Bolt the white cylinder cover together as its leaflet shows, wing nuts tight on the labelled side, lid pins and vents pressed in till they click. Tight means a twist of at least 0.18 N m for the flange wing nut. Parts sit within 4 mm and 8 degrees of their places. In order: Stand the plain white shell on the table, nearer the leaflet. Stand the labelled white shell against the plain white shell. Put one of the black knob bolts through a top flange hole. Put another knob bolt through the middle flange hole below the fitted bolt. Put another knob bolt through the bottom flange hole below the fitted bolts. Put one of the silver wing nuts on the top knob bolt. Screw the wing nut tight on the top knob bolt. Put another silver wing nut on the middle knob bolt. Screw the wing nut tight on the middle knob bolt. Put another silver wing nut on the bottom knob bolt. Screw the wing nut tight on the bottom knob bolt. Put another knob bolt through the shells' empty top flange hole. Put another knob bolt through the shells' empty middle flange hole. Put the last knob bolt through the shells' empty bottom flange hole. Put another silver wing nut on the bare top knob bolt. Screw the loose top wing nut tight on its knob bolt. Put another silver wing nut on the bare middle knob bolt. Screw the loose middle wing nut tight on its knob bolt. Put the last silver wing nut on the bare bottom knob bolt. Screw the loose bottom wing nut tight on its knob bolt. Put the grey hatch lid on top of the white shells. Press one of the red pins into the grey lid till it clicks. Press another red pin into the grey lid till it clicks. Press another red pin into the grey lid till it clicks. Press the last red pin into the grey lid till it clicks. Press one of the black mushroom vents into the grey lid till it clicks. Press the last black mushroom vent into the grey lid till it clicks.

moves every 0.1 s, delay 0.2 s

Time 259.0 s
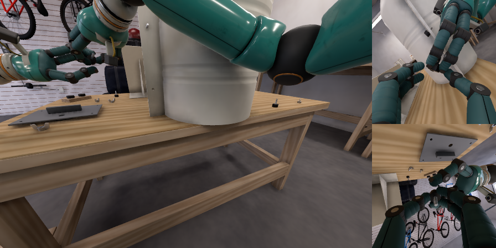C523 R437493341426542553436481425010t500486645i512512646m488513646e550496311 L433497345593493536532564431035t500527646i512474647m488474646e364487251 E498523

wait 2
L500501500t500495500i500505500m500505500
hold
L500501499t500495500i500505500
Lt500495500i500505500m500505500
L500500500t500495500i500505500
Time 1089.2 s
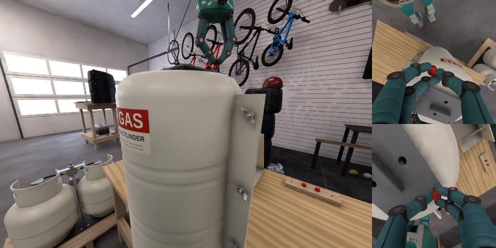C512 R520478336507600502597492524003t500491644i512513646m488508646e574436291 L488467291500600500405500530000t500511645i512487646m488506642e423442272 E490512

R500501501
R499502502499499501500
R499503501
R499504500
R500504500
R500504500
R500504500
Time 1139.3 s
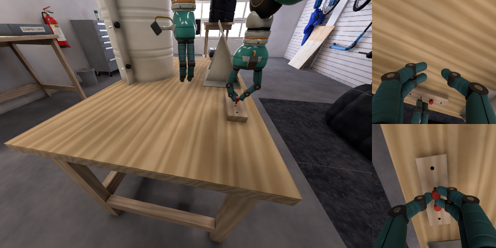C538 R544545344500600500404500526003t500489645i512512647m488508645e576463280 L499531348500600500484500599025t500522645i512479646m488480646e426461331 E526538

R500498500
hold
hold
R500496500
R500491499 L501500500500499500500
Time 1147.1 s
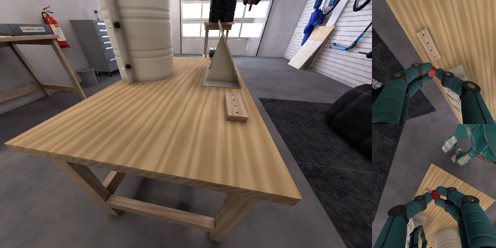C538 R545449279500600500407500464004t500489645i512512647m488508646e607408240 L538484352502600503424499565004t500510644i512489646m488490646e466441331 E526538

L469457484498508500500e470467492
L464462481498508500500e465470491
L460469478498508500500e460475490
L459477477497508500500e459487492
L461484479497508499500e462495494
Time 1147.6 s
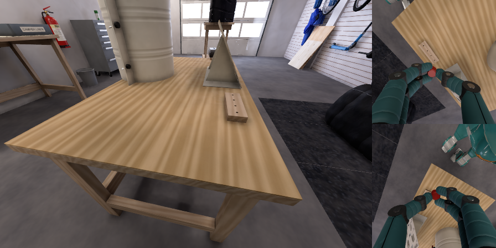C538 R545449279500600500407500464004t500489645i512512647m488508646e607408240 L523458344503600502435501576004t500510644i512489646m488490646e451425327 E526538

L467490483497506499500e468499495
L476495487497505500500
L485498492
L493500496499501500500
L498500499
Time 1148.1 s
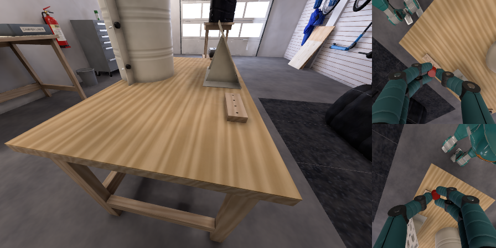C538 R545449279500600500407500464004t500489645i512512647m488508646e607408240 L504450333505600497445506584004t500510644i512489646m488490646e433421324 E526538

hold
hold
hold
R500496500 L500496500e503503503
R500489499e501497504 L500488499e506503506
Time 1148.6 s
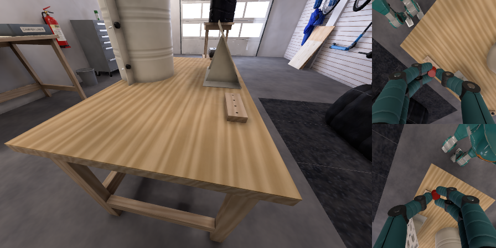C538 R545449279500600500407500464004t500489645i512512647m488508646e607408240 L502450332505600496446506584004t500510644i512489646m488490646e431422323 E526538

R499482499e501493505 L500481499501500500500e507498506
R500477499501500500500e499487503 L500477500e508493504
R500474499e498484501 L499474500e507487501
R500476499e497482500 L499475499e503482498
R500480500e498482499 L500479499501500500500e500480497
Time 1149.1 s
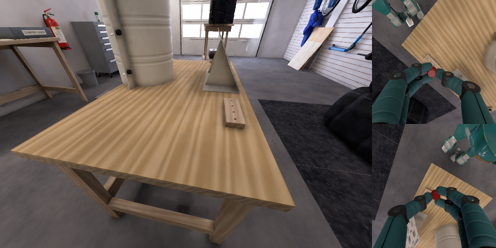C538 R545447278500600501407500464004t500489645i512512647m488508646e606412241 L501448331505600496446506584004t500510644i512489646m488490646e434428325 E526538

R500478500e497480498 L500478499e500479496
R500479499501500499500e497479496 L500478499e499479495
R499481499e497480496 L500480500e499480495
R499480500e497480496 L500480500e499480495
R500480500e497479494 L500480500e499480494
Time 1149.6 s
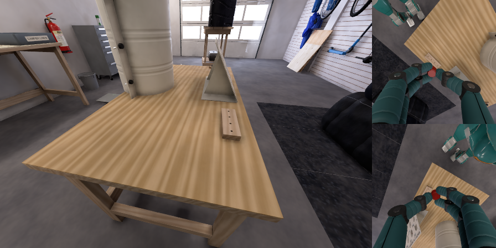C538 R544447276501600501407501464004t500489645i512512647m488508646e604413238 L500447329505600497446505584004t500510644i512489646m488490646e434429322 E526538

R500481500e497479493 L500481500e499480493
R500481500e496480493 L500481500e500480493
R501483501e496483494 L500484501e500482492
R501490502499500501500e497486493 L501492502e499484491
R501497503e498492495 L502498503499500500500e498490493
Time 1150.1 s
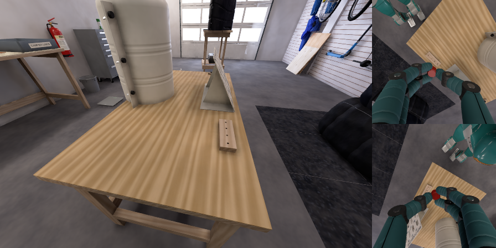C538 R543450275501600502407501464004t500489645i512512647m488508646e601416233 L500450327505600497446505584004t500510644i512489646m488490646e433431317 E526538

R502504503499500500500 L502504503
L501506502
R500497500500500500500
hold
hold
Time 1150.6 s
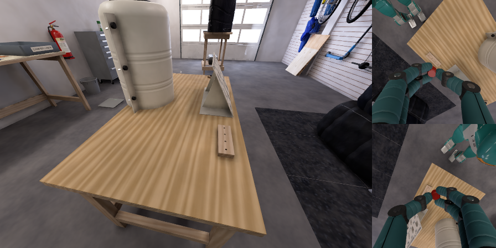C538 R543457275500600499407500464004t500489645i512512647m488508646e600420232 L500457328505600496446506584004t500510644i512489646m488490646e433435314 E526538

hold
B499502499
B498504499
B496506498
Ri500478488m500488494 B495508497
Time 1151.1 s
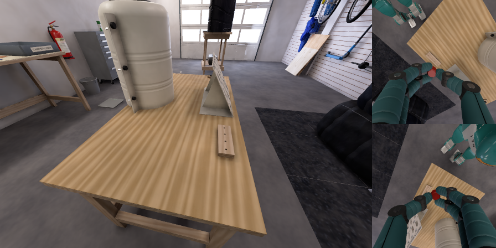C538 R543456275500600499407499464004t500489645i512512647m488508646e600420232 L500457328505600496446506584004t500510644i512489646m488490646e433434314 E526538

B494510496
B493512496
B492515495
B491516494
B489518493
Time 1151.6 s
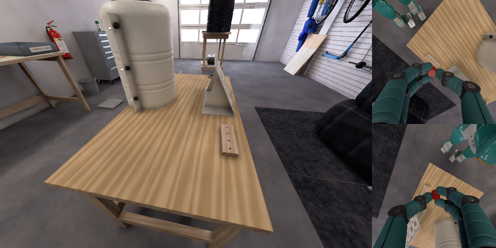C538 R543456275500600500407499464003t500489645i512511646m488508646e601420232 L500457328505600496446506584004t500510644i512489646m488490646e434434314 E526538

B488520493
B488521492
B487523492
B486525491
B484527490
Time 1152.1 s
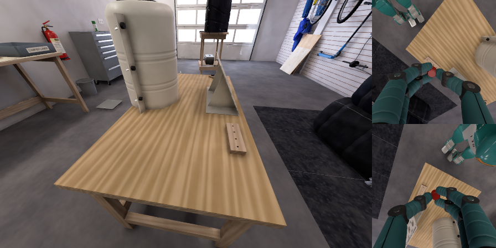C538 R543456275500600500407500464003t500489645i512511646m488508646e601420232 L500457328505600496446506584004t500510644i512489646m488490646e434434314 E526538

B483528490
B483529490
B483531489
B482532488
B481534488
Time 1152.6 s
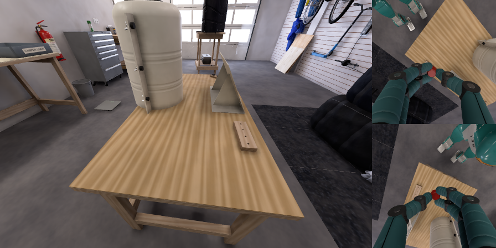C538 R543456275500600500407500464003t500489645i512511646m488508646e602420232 L500457328505600496446506584004t500510644i512489646m488490646e435434314 E526538

B480534488
B479535487
B479536487
B479537487
B478538486
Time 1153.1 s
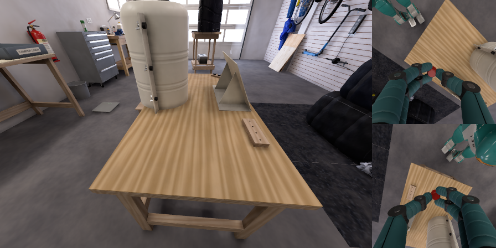C538 R543456275500600500407500464003t500489645i512511646m488508646e602420232 L500457328505600496446506584004t500510644i512489646m488490646e435434314 E526538

B478539486
B478539486
B478540486
B477540485
B477540485
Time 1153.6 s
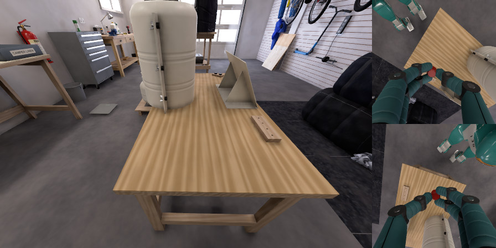C538 R543456275500600500407500464003t500489645i512511646m488508646e602420232 L500457328505600496446506584004t500510644i512489646m488490646e435434314 E526538

B477540485
B477540486
B477540486
B477540486
B477540486
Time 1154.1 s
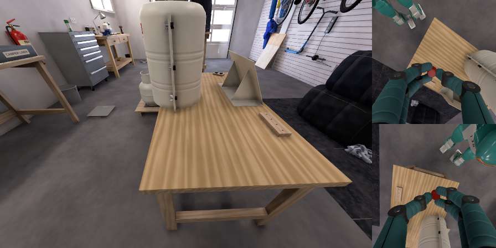C538 R543456275500600500407500464003t500489645i512511646m488508646e602420232 L500457328505600496446506584004t500510644i512489646m488490646e435434314 E526538

B477539486
B478538486
B478538486
B479537486
B479537487
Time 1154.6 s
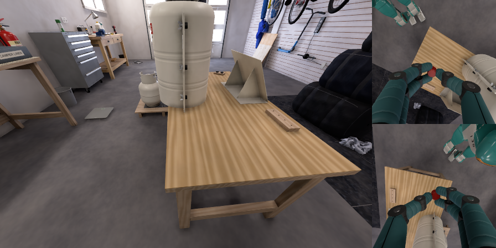C538 R543456275500600500407500464003t500489645i512511646m488508646e602420232 L500457328505600496446506584004t500510644i512489646m488490646e435434314 E526538

B480535488
B481534488
B481533488
B481532488
B483531489
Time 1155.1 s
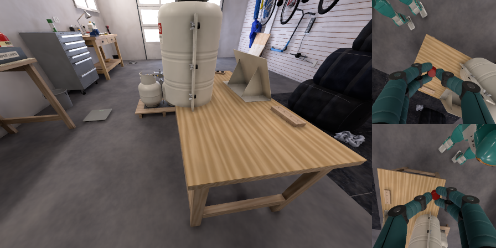C538 R543456275500600500407500464003t500489645i512511646m488508646e602420232 L500457328505600496446506584004t500510644i512489646m488490646e435434314 E526538

R500500500 B484529489
B484528490
B484526491
B486524491
B487523491
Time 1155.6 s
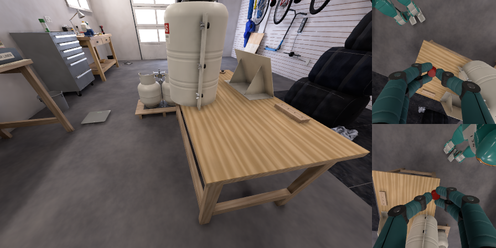C538 R543456275500600500407500464003t500489645i512511646m488508646e602419232 L500457328505600496446506584004t500510644i512489646m488490646e434434314 E526538

B488522492
B489519493
B489517494
B490516495
B492514495
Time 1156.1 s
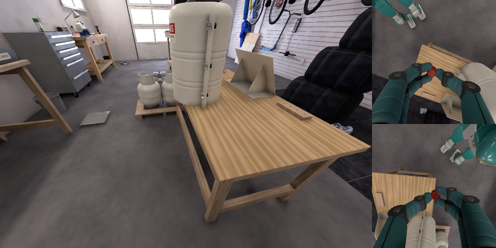C538 R543456275500600500407500464003t500489645i512511646m488508646e601420232 L500457328505600496446506584004t500510644i512489646m488490646e434434314 E526538

B494512495
B495510496
B495508497
B496506498
B498504499
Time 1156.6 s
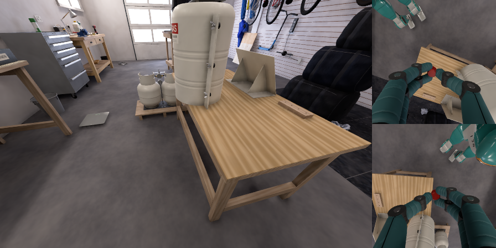C538 R543456275500600500407500464003t500489645i512511646m488508646e600419232 L500457328505600496446506584004t500510644i512489646m488490646e434434313 E526538

hold
hold
Rt500520490i500479489m500489495 B501503498
B502506495
B503509493
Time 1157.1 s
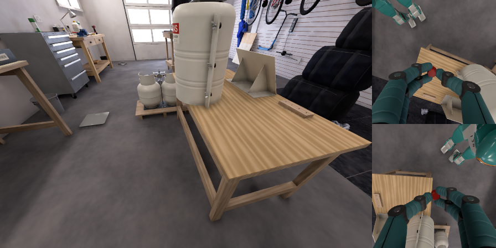C538 R543456275500600500407500464003t500489645i512511646m488508646e600419231 L500457328505600496446506584004t500510644i512489646m488490646e433434313 E526538

B504511492
B505514491
B506516489
B506518487
B507520485
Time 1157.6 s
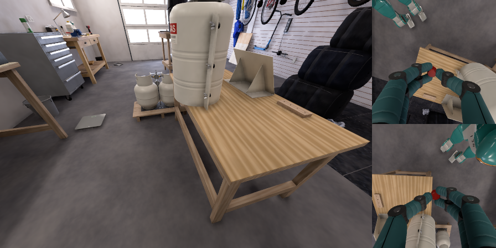C538 R543456275500600500407500464003t500489645i512511646m488508646e600420231 L500457328505600496446506584004t500510644i512489646m488490646e433434313 E526538

B509523483
B510525482
B510527480
B510528479
B511530478
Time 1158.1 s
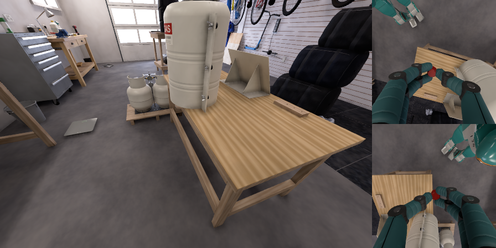C538 R543456275500600500407500464003t500489645i512511646m488508646e601420231 L500457328505600496446506584004t500510644i512489646m488490646e433434312 E526538

B512531477
B513533476
B513535475
B514536474
B514536474
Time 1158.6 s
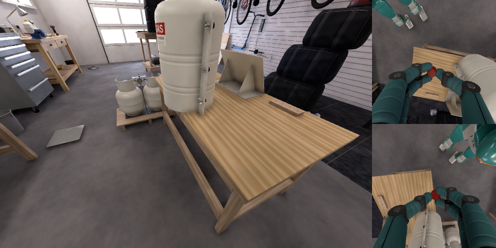C538 R543456275500600500407500464003t500489645i512511646m488508646e601420231 L500457328505600496446506584004t500510644i512489646m488490646e433434312 E526538

B515538472
B515538472
B515538472
B515539472
B515539471
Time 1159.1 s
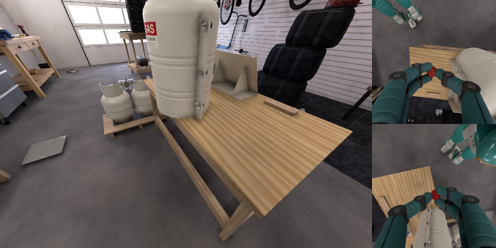C538 R543456275500600500407500464003t500489645i512511646m488508646e601420231 L500457328505600496446506584004t500510644i512489646m488490646e434434311 E526538

B515539471
B515538472
B515539472
B514538473
B514537473
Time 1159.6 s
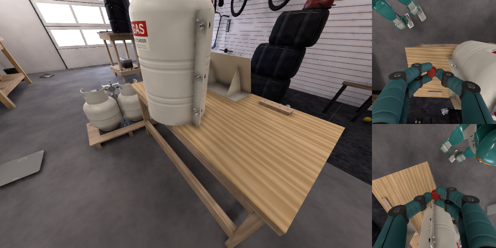C538 R543456275500600500407500464003t500489645i512511646m488508646e601420231 L500457328505600496446506584004t500510644i512489646m488490646e434434311 E526538

B514536473
B513535474
B513534475
B513533476
B512531478
